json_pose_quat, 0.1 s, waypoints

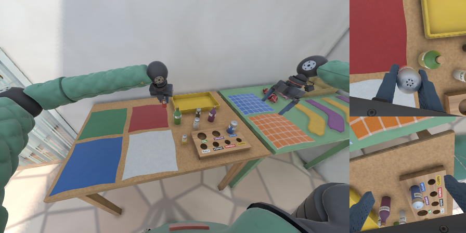R 522 -638 213, 2 29 -96, -100 5 0, 110. L 696 -78 209, 35 -13 -93, -33 -94 0, 29. Base. Head -12 42. Camera 142 -23 593, 72 -15 -68, -21 -98 0
{"right": {"position": [0.522, -0.638, 0.213], "rotation": [0.108, -0.680, 0.718, 0.102], "gripper": 0.110}, "left": {"position": [0.696, -0.078, 0.209], "rotation": [0.033, 0.967, -0.166, 0.189], "gripper": 0.029}, "base": [0.000, 0.000, 0.000], "head": [-0.210, 0.734]}

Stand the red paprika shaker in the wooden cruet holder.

{"left": {"position": [0.622, -0.146, 0.208], "rotation": [0.045, 0.958, -0.216, 0.184], "gripper": 0.023}, "base": [0.000, -0.001, -0.001], "head": [-0.215, 0.733]}
